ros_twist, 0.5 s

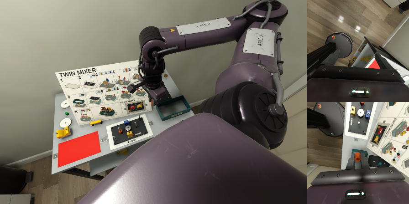R 342 -298 192, 0 0 -100, 99 -16 0, 16. L 339 301 193, 0 0 -100, 100 0 0, 110. Base. Head -46 56. Camera 104 -51 689, 39 -41 -83, -72 -69 0

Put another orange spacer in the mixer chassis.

right_twist: {linear: {x: 0.000, y: 0.001, z: 0.000}, angular: {x: 0.00, y: 0.00, z: 0.00}}
right_gripper: {position: 0.000}
left_twist: {linear: {x: 0.000, y: 0.001, z: 0.000}, angular: {x: 0.00, y: 0.00, z: 0.00}}
left_gripper: {position: 0.110}
cmd_vel: {linear: {x: 0.057, y: 0.141}, angular: {z: -0.637}}
head: {pan: 0.00, tilt: 0.00}
